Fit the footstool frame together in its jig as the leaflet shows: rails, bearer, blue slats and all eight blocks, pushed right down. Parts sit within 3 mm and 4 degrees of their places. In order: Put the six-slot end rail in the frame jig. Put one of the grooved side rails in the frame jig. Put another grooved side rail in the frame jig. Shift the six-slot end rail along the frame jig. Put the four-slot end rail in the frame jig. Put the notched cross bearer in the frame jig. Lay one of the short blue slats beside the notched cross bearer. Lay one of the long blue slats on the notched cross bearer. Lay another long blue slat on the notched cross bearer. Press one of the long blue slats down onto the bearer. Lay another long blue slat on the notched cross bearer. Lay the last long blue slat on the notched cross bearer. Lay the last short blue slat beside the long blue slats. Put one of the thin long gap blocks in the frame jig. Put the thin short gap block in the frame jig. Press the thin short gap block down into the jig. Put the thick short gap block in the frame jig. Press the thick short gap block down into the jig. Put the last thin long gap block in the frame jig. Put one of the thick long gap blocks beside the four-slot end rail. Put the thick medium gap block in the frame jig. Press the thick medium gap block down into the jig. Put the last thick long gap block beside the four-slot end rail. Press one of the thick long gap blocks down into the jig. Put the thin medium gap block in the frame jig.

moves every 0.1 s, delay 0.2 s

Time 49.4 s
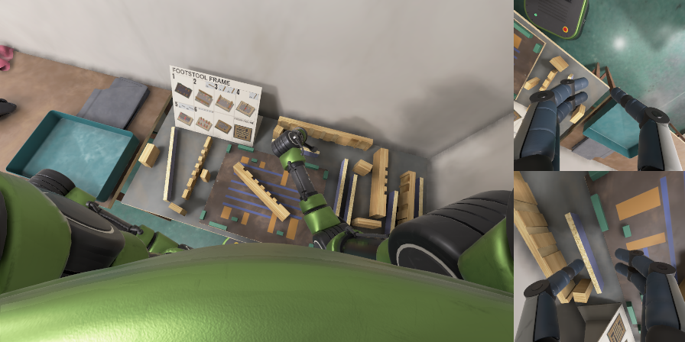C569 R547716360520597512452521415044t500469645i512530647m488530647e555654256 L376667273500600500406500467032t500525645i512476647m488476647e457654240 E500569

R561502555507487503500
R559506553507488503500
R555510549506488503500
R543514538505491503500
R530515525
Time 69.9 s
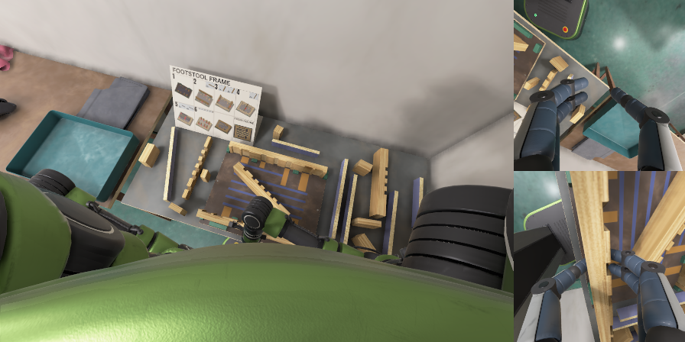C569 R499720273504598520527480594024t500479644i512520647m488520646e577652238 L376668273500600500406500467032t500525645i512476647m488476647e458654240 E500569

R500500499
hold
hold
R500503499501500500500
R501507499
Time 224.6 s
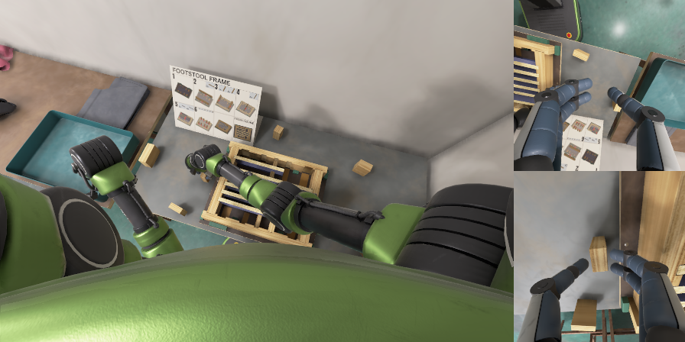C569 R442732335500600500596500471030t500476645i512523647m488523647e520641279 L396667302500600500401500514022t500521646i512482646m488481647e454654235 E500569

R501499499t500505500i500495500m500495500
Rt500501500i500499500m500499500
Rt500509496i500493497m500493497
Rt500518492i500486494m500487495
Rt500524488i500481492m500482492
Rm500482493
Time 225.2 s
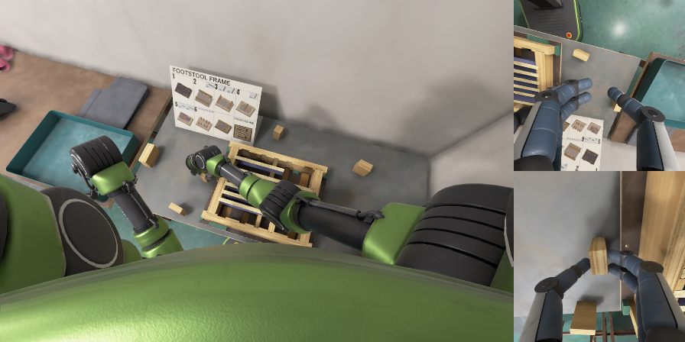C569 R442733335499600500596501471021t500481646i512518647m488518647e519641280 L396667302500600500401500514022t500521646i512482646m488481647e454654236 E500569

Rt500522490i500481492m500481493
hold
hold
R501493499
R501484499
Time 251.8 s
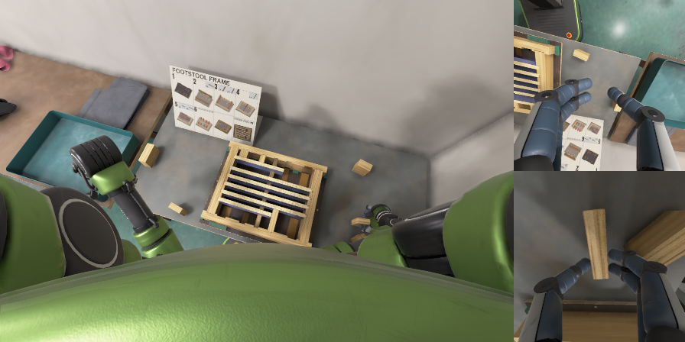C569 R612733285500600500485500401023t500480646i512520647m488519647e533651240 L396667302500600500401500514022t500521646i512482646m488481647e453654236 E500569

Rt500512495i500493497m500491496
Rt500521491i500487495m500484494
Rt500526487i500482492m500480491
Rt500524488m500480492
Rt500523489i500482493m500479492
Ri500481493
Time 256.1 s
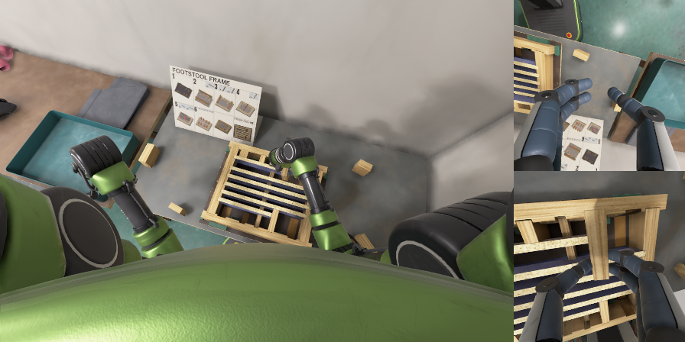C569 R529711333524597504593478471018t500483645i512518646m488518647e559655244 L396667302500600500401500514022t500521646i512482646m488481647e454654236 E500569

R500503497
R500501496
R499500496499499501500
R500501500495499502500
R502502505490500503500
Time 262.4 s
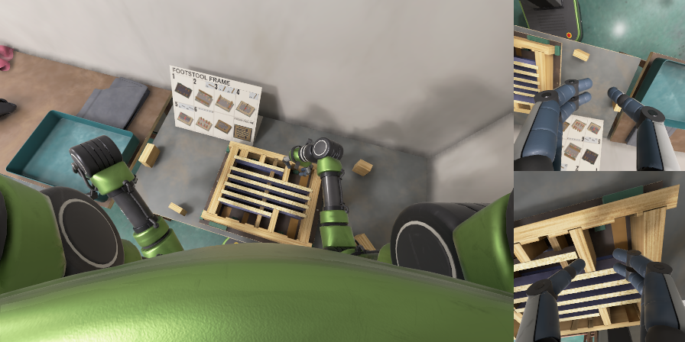C569 R542716336501600499592499460040t500471646i512528647m488528647e557655243 L396667302500600500401500514022t500521646i512482646m488481647e454654236 E500569

R577497499500534499500
R577498493500534499500
R576499487500534499500
R574500480501534499500
R572500474501534499500
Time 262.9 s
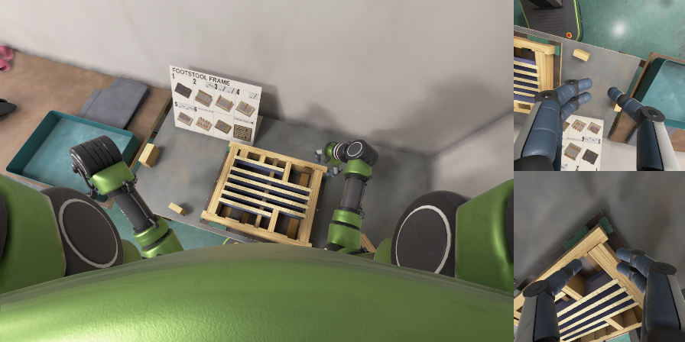C569 R574714337500600499561499421050t500466646i512533647m488533647e555655243 L396667302500600500401500514022t500521646i512482646m488481647e453654236 E500569

R570500467500534499500
R567500461500534499500
R562500455500534499500
R557500449500534499500
R551500443500534499500
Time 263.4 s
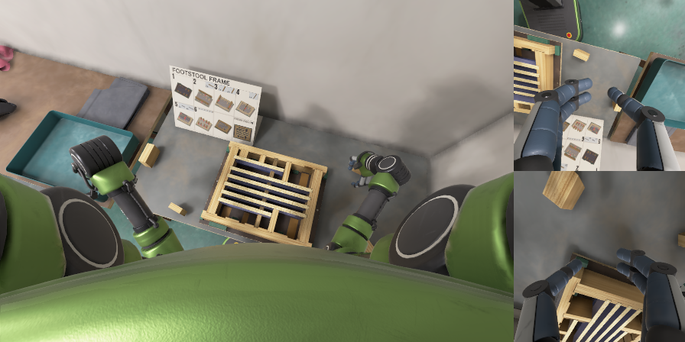C569 R602714327499600500518500402050t500466646i512533647m488533647e553655243 L396667302500600500401500514022t500521646i512482646m488481647e453654236 E500569

R544500438499534499500
R535501433499535499500
R526501429499535499500
R516502426499535499500
R506502425499535499500
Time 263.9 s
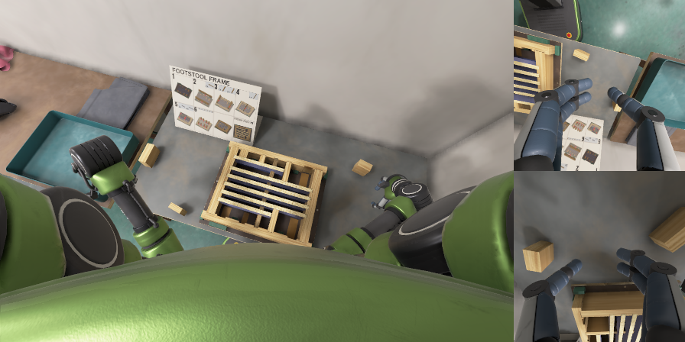C569 R620714307499600500476500403050t500466646i512533647m488533647e546654241 L396667302500600500401500514022t500521646i512482646m488481647e453654236 E500569

R494504425499535499500
R484506427499535499500
R473510433499534499500
R467513441499531499500
R470517456499524499500
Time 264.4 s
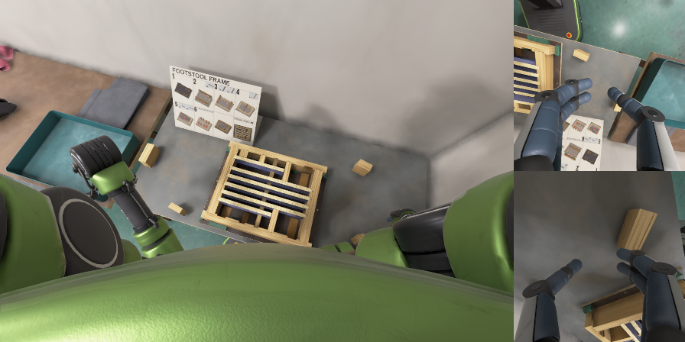C569 R623715278499600501434500425050t500466646i512533647m488533647e529650241 L396667302500600500401500514022t500521646i512482646m488481647e453654236 E500569

R477517471499516500500
R487514485499508500500
hold
hold
hold
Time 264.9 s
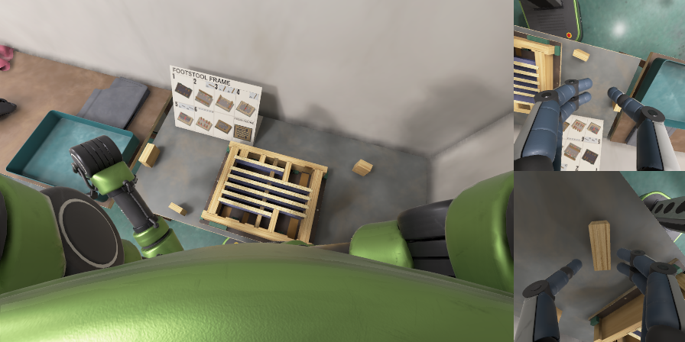C569 R613721261500600501414500449050t500466646i512533647m488533647e515645245 L396667302500600500401500514022t500521646i512482646m488481647e454654236 E500569

hold
hold
R500505499
R500511498
R500522498
R500529499t500504500i500495500m500495500
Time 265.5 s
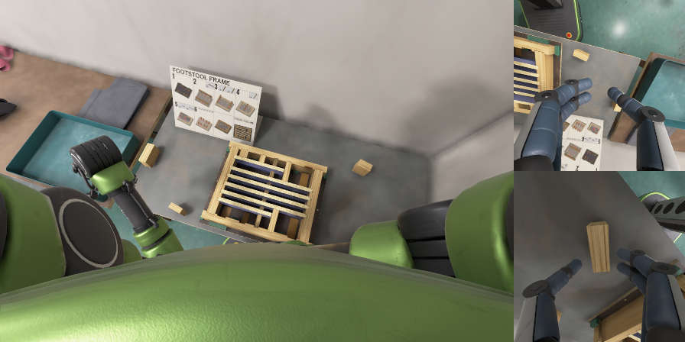C569 R612721261500600500414500449050t500466646i512533647m488533647e514644246 L396667302500600500401500514022t500521646i512482646m488481647e454654236 E500569

R500529499t500505500i500494500
R500524499t500505500m500494500
R500515499t500505500i500494500m500494500
Rt500505500i500494500m500494500
Rt500505500i500494500m500494500
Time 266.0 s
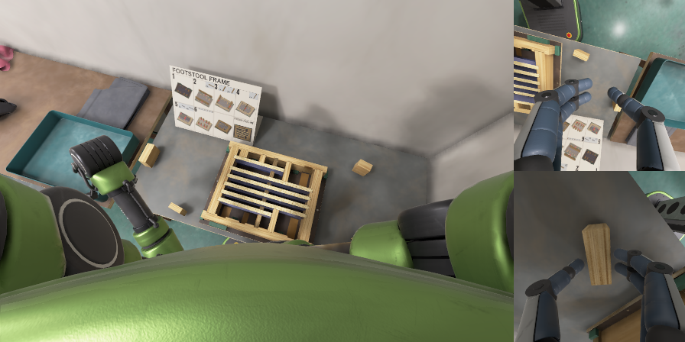C569 R612731260500600500414500449041t500470646i512528647m488528647e517646246 L396667302500600500401500514022t500521646i512482646m488481647e453654236 E500569

Rt500502500i500497500m500494500
Rt500505498i500495498m500496498
Rt500515495i500488496m500489496
Rt500524491i500482494m500483494
Rt500525490i500481493m500481493
Ri500480493
hold
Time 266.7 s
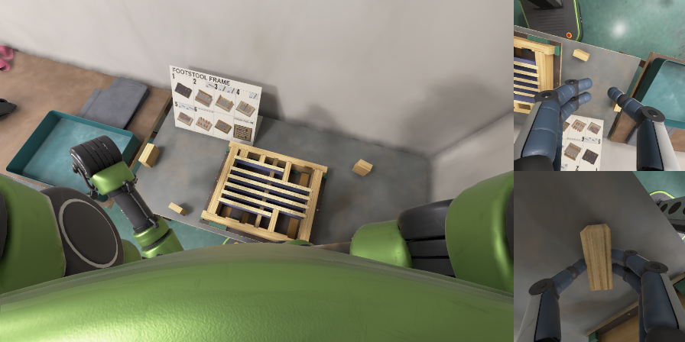C569 R612733260500600500414500450030t500475645i512523647m488523646e517646246 L396667302500600500401500514022t500521646i512482646m488481647e453654236 E500569

hold
R501491500
R501481500
R500462499
R501446500
R503434502500499500500
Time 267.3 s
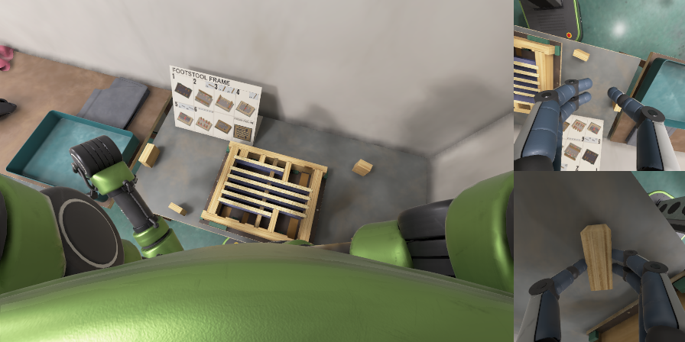C569 R612731260500600500414500449030t500476645i512523647m488523646e516646246 L396667302500600500401500514022t500521646i512482646m488481647e453654236 E500569

R508431507499495500500
R519444521498486500500
R529461536498476500500
R533477551497468500500
R529487559497464500500
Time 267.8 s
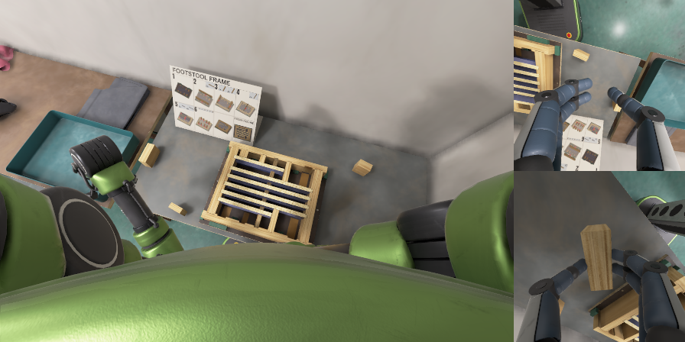C569 R615708263501600499416500445030t500476645i512523647m488523646e515644244 L396667302500600500401500514022t500521646i512482646m488481647e454654236 E500569

R519492565497463500500
R508495567498462500500
R496497568498462499500
R486498566498461499500
R476499563498461498500
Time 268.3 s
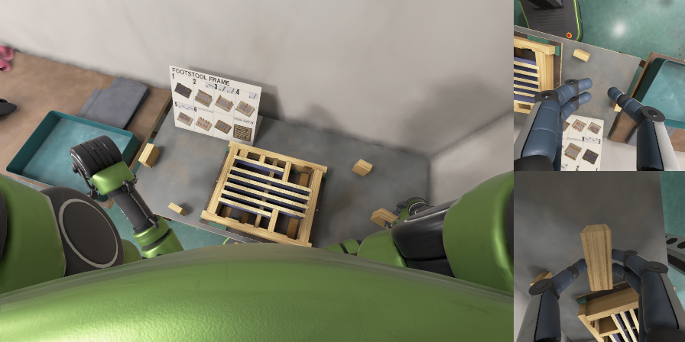C569 R624702285502600495450497413030t500476645i512523647m488523646e534652239 L396667302500600500401500514022t500521646i512482646m488481647e453654236 E500569

R468499560499461498500
R459500555499462498500
R453500550500462498500
R447500544500462498500
R442500539500462498500
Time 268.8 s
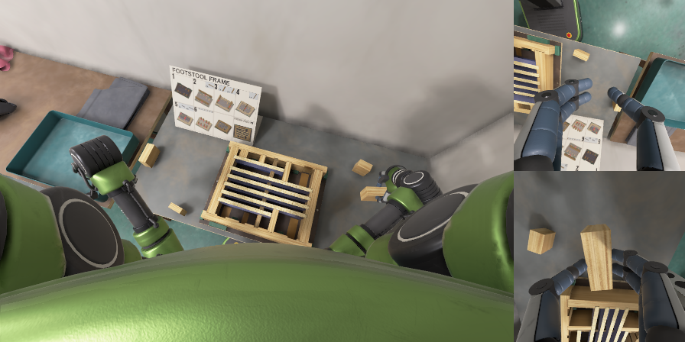C569 R616701308508600494496494400030t500476645i512523647m488523646e546654239 L396667302500600500401500514022t500521646i512482646m488481647e453654236 E500569

R438500533500462497500
R436500527500462497500
R433501521501462498500
R432502516501462498500
R431504510501462498500
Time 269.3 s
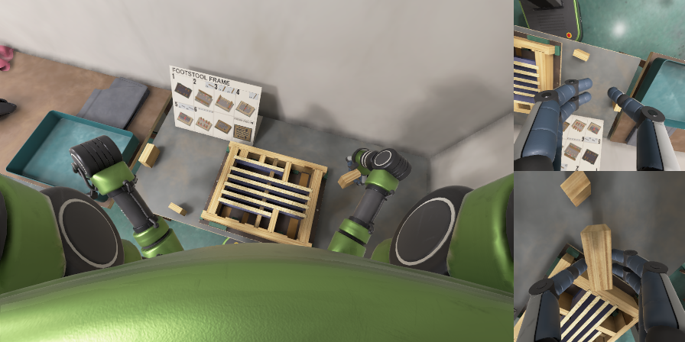C569 R592701326515599498550491414030t500476645i512523647m488523646e550654237 L396667302500600500401500514022t500521646i512482646m488481647e453654236 E500569

R431506506501462498500
R433510502501464498500
R438514499501467499500
R454518497501475499500
R472520497501484500500
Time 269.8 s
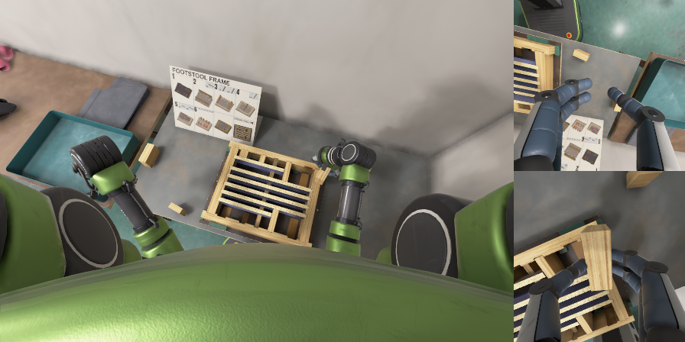C569 R566703331518598508586488450030t500476645i512523647m488523646e554654233 L396667302500600500401500514022t500521646i512482646m488481647e453654236 E500569

R488515498
R496509498
hold
hold
hold
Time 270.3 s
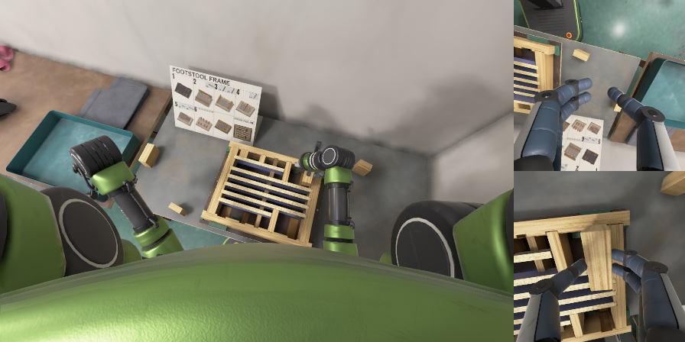C569 R554709331517598513595488471030t500476645i512523647m488523646e556653232 L396667302500600500401500514022t500521646i512482646m488481647e453654236 E500569

hold
R500502501497500501500
R501505504494499502500
R501507504
R501507503t500522492m500480493
R500505499
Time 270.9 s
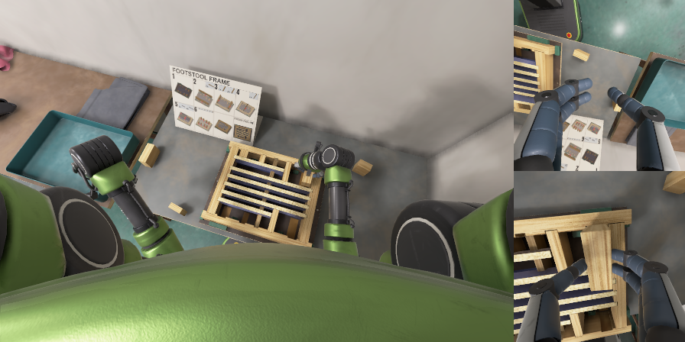C569 R553710331516598510595488471030t500476645i512523647m488523646e556654234 L396667302500600500401500514022t500521646i512482646m488481647e453654236 E500569

hold
R499500496
R499500496499500500500
R500502500494500502500
R502504505490500503500
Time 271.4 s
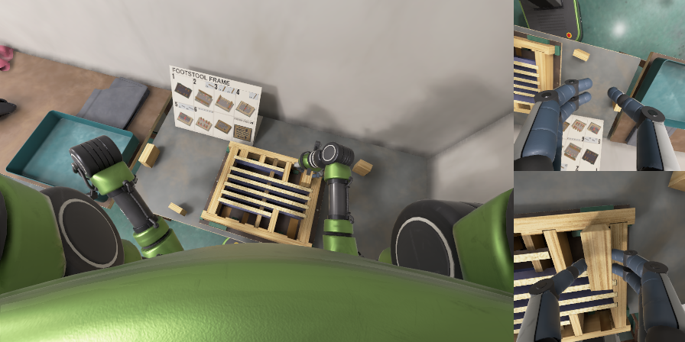C569 R553712331515599507595488472030t500476645i512523647m488523646e556654236 L396667302500600500401500514022t500521646i512482646m488481647e453654236 E500569

R502504507490500503500
R501502505
R498500503497500501500
R497499501
R499499499501500504500
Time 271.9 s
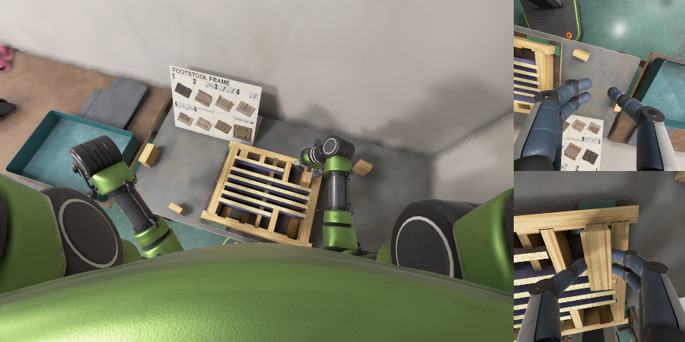C569 R554714332512599498596488473030t500476645i512523647m488523646e557655243 L396667302500600500401500514022t500521646i512482646m488481647e453654236 E500569

R503500498502500507500
R507502498503500510500
R508503497503500510500
R506503498503500508500
R504501498
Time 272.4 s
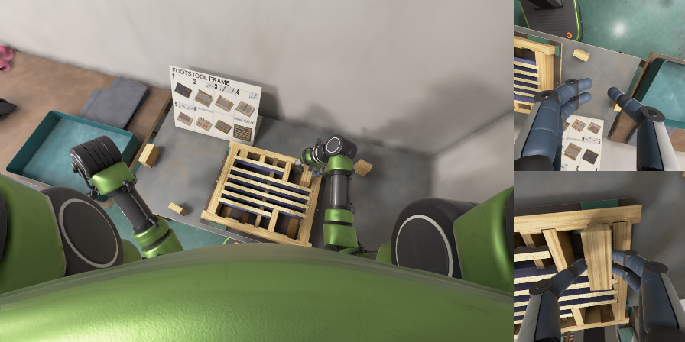C569 R554714333506600498596493473030t500476645i512523647m488523646e556655243 L396667302500600500401500514022t500521646i512482646m488481647e453654236 E500569

hold
hold
hold
R500507499
R500515499499499500500
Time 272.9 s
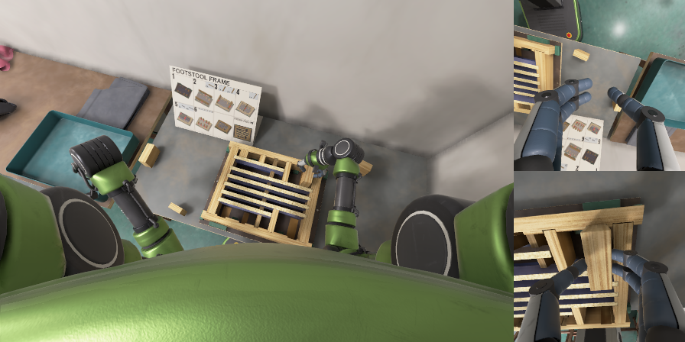C569 R555715332499600501596501473030t500476645i512523647m488523646e556655243 L396667302500600500401500514022t500521646i512482646m488481647e453654236 E500569

R500522499
R500524499
R500524499
R500523498
R500516498
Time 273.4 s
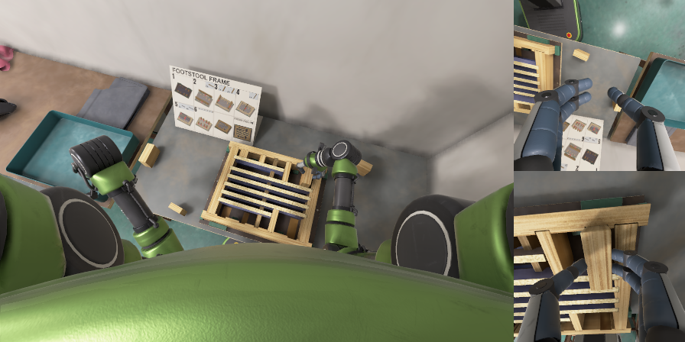C569 R556721332500600500596500474030t500476645i512523647m488523646e556655244 L396667302500600500401500514022t500521646i512482646m488481647e453654236 E500569

R500509498t500517495i500484495m500485495
Rt500506499i500494499m500495499
Rt500499500i500501500m500501500
Rt500498500i500502500m500502500
Rt500498500i500504500m500503500
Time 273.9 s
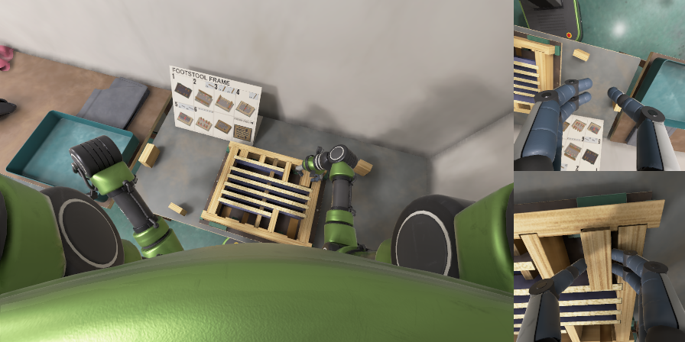C569 R556727332499600500596500474031t500475645i512523647m488523647e556655244 L396667302500600500401500514022t500521646i512482646m488481647e453654236 E500569

Rt500498500i500504500m500504500
Rt500499499i500504500m500504500
Ri500504500m500504500
Ri500504500m500504500
Ri500504500
R501499499i500504501m500504501
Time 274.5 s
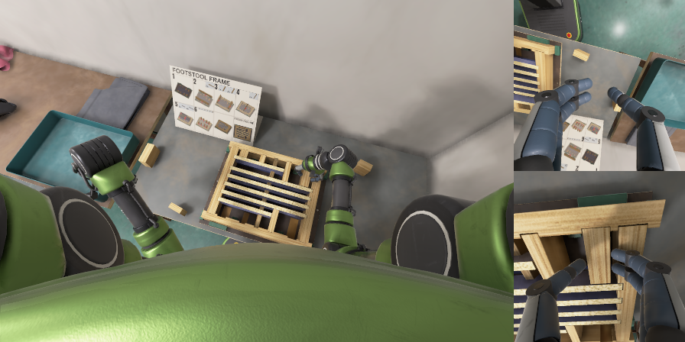C569 R556727332499600500596500474037t500472644i512526646m488526646e556655245 L396667302500600500401500514022t500521646i512482646m488481647e454654236 E500569

R501491499i500504501m500504501
R499484500i500504501
R487484503
R475491506t500499501i500501500m500501500
R475502506i500499500m500499500
R483510504t500499501
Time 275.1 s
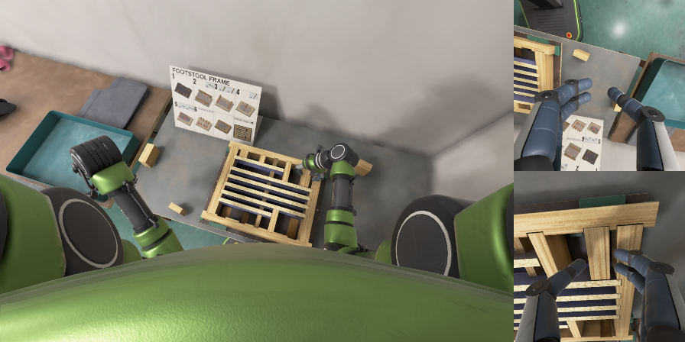C569 R555723332500600500596500474041t500472644i512530647m488530647e556655244 L396667302500600500401500514022t500521646i512482646m488481647e453654236 E500569

R493513501
R498510500
R500506499
hold
hold
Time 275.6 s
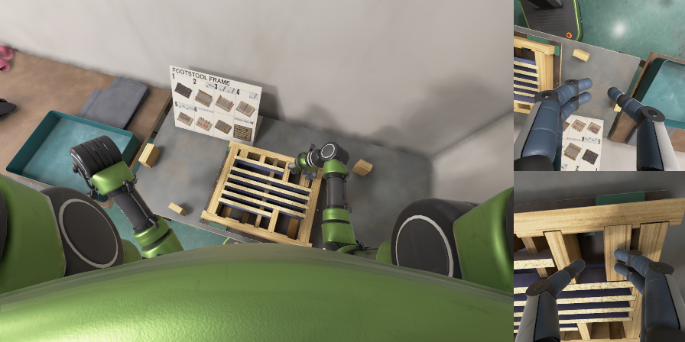C569 R548726334500600500596500474042t500470645i512529647m488529647e557655245 L396667302500600500401500514022t500521646i512482646m488481647e454654236 E500569

hold
hold
R500493499t500497500i500504500m500504500
R502483499500501501500t500496500i500505500m500505500
R509466500500506501500t500496500i500505500m500505500
R518455502499512501500t500497500i500502500
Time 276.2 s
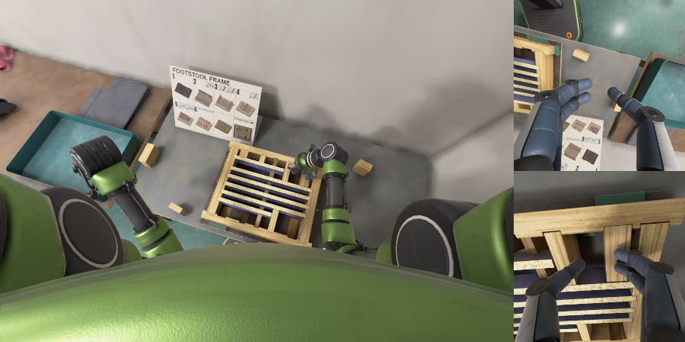C569 R548726334500600500596500474043t500470645i512529647m488529647e557655246 L396667302500600500401500514022t500521646i512482646m488481647e454654236 E500569

R534459504497523501500m500501500
R549471506496533502500
R559484509495540503500
R564492510495544503500
R565497510496545504500
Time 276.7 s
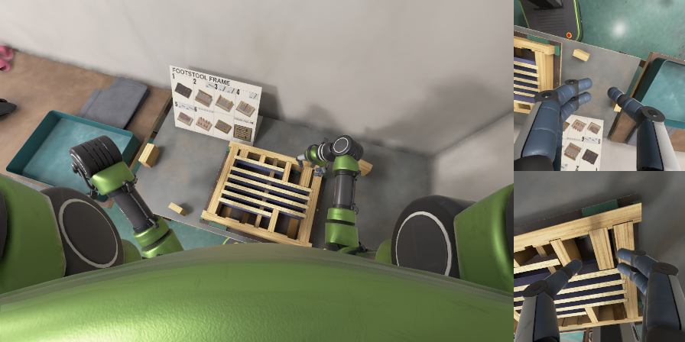C569 R557713336498600498589501454051t500466645i512533647m488534647e556655245 L396667302500600500401500514022t500521646i512482646m488481647e454654236 E500569

R566499509496545504500
R566500509497545504500
R566500508498544504500
R565501508498545505500
R565502508499545505500
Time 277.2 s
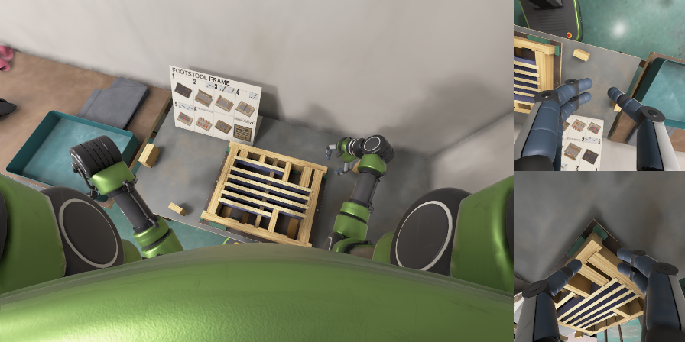C569 R582711340489599495547501412051t500465645i512533647m488534647e558655250 L396667302500600500401500514022t500521646i512482646m488481647e453654236 E500569

R565504509500545505500
R565508508500544505500
R563514508501543504500
R558520507501540504500
R543524505502530502500
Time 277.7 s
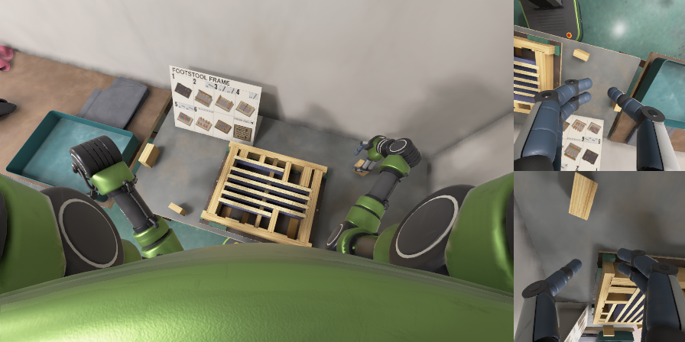C569 R608712344480598503487500401051t500465645i512533647m488534647e564654257 L396667302500600500401500514022t500521646i512482646m488481647e453654236 E500569

R528524503501519501500
R513518501501510500500
R505510500
hold
hold
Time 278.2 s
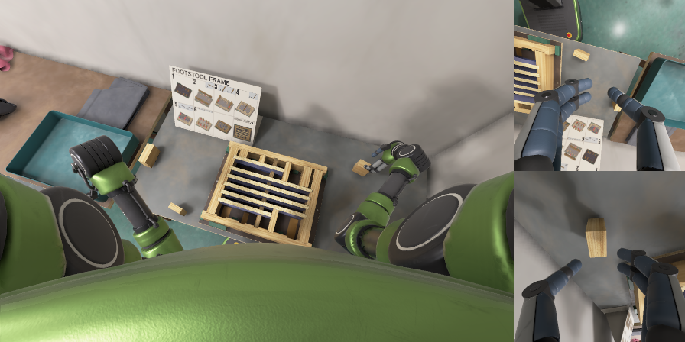C569 R624720347478597512451500413051t500465645i512533647m488534647e569653262 L396667302500600500401500514022t500521646i512482646m488481647e453654236 E500569

hold
R500503499
R500507500
R500514500
R499521500500500499500
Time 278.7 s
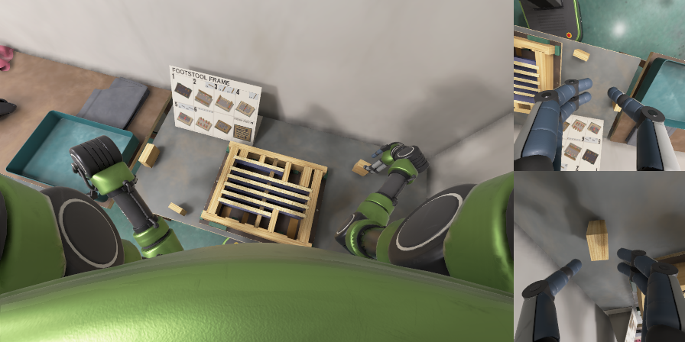C569 R625722347479597513449500414051t500465645i512533647m488534647e570653262 L396667302500600500401500514022t500521646i512482646m488481647e453654236 E500569

R499525499
R499526499t500504500i500496500m500496500
R500522499t500505500i500495500m500495500
R500516499t500505500i500495500m500495500
R500509499t500505500i500495500m500495500
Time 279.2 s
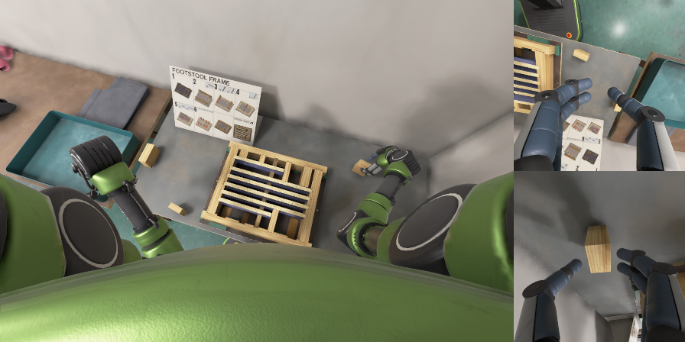C569 R624730347479597513449500414048t500467645i512532647m488532647e571652264 L396667302500600500401500514022t500521646i512482646m488481647e453654236 E500569

Rt500505500i500495500m500495500
Rt500505500i500495500m500495500
Rt500505500i500495500m500495500
Rt500499500i500499500m500495500
Rt500505499i500496499m500496499
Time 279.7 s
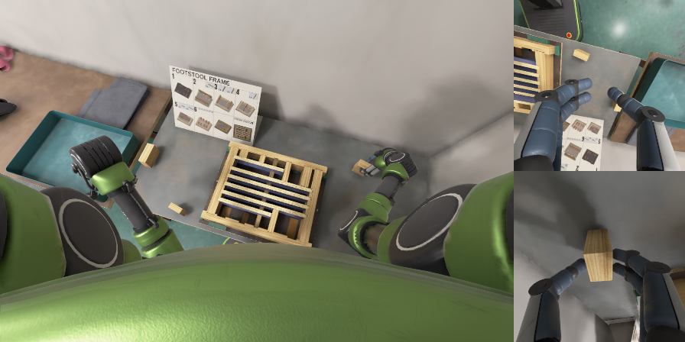C569 R625734347480597513449500414034t500474646i512525647m488525647e572652265 L396667302500600500401500514022t500521646i512482646m488481647e453654236 E500569

Rt500515495i500489497m500490497
Rt500524490i500483494m500484494
Rt500524490i500481494m500482494
Rt500524490i500480493m500480493
Rt500523491
hold
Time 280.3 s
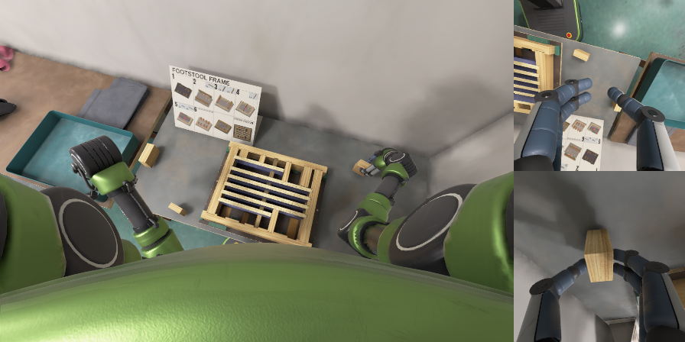C569 R625734347480597513449500414030t500477644i512524647m488524647e572652265 L396667302500600500401500514022t500521646i512482646m488481647e453654236 E500569

hold
R499491499
R499480499
R499461499
R499445499
R495433498500498500500
R488430495500496501500
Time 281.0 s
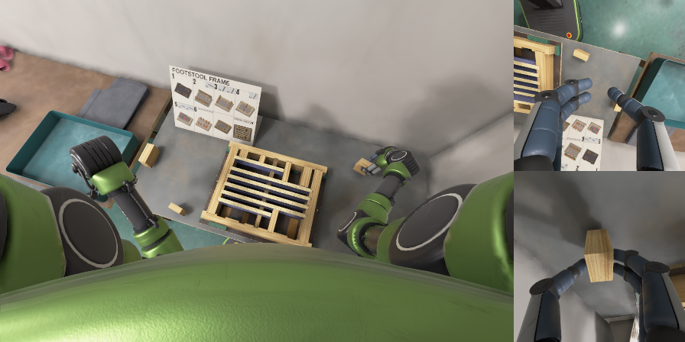C569 R624729347480597513449500414030t500477644i512524647m488524647e570653263 L396667302500600500401500514022t500521646i512482646m488481647e453654236 E500569

R468443490499490502500
R449459484499483502500
R433477480498478503500
R427487477499475503500
R424494477498474503500
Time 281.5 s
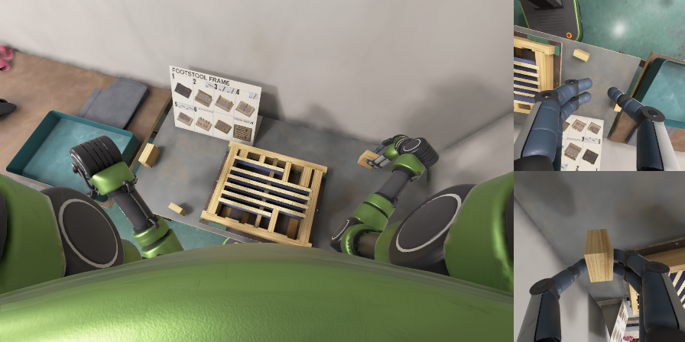C569 R619707346479597511454500411030t500477644i512524647m488524647e565654258 L396667302500600500401500514022t500521646i512482646m488481647e453654236 E500569

R423498477498474504500
R423500477498474503500
R423500477498474504500
R423500476498474503500
R423500477498474503500
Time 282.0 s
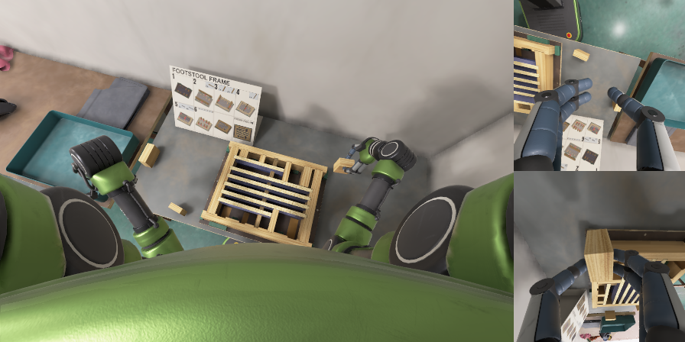C569 R588702336473596500489496401030t500477644i512524647m488524647e555655246 L396667302500600500401500514022t500521646i512482646m488481647e453654236 E500569

R423500476498474503500
R423500477497474503500
R423500477497474503500
R423501476497475502500
R423501477497475502500
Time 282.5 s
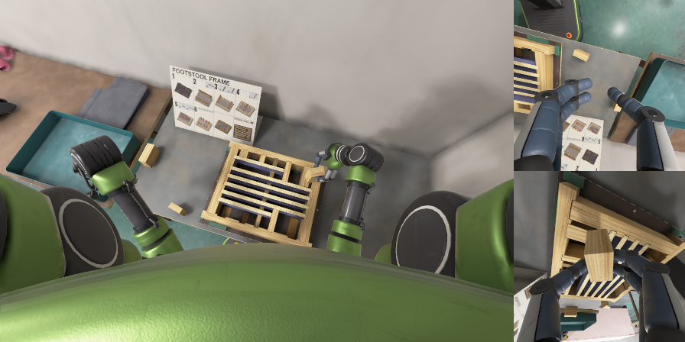C569 R558702327473596487524493403030t500477644i512524647m488524647e553654234 L396667302500600500401500514022t500521646i512482646m488481647e453654236 E500569

R422501476497475502500t500522492i500479493
R422500476497474502500
R422500476497474502500
R422501477497474502500
R422501477497475502500
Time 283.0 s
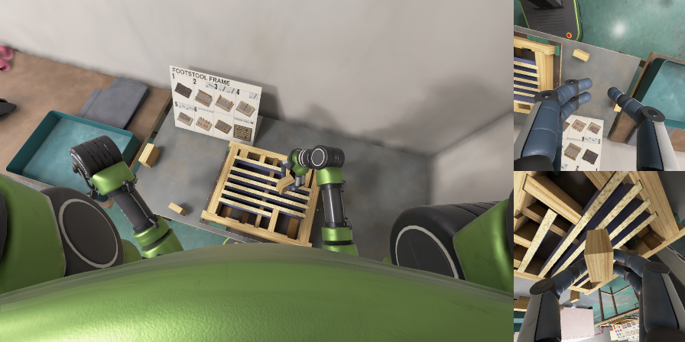C569 R527702317479594474556490418030t500477644i512524647m488524647e559653231 L396667302500600500401500514022t500521646i512482646m488481647e453654236 E500569

R421500477497475501500
R421500476497475501500
R421502476497474500500
R422504476497475500500
R425509477497476500500
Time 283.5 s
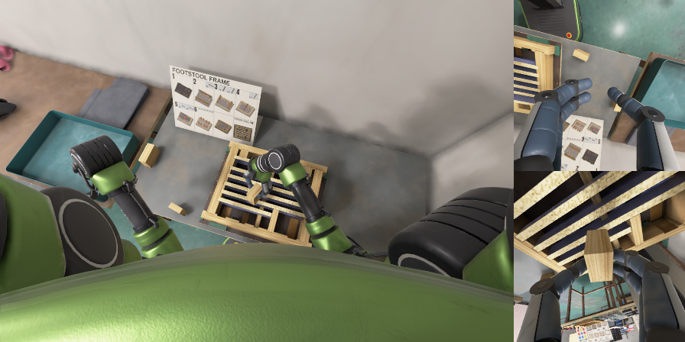C569 R497703308490593465581487443030t500477644i512524647m488524647e560655243 L396667302500600500401500514022t500521646i512482646m488481647e453654236 E500569

R431514478497478500500
R450519483497484501500
R469520489498490501500
R487516495
hold
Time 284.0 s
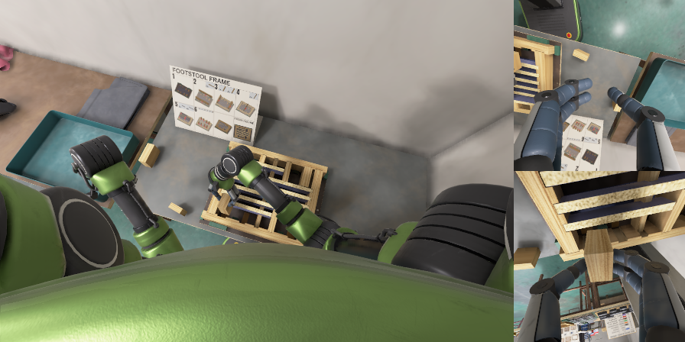C569 R472706299503592461594484469030t500477644i512524647m488524647e548654257 L396667302500600500401500514022t500521646i512482646m488481647e454654236 E500569

hold
hold
R500500499
hold
R500501499
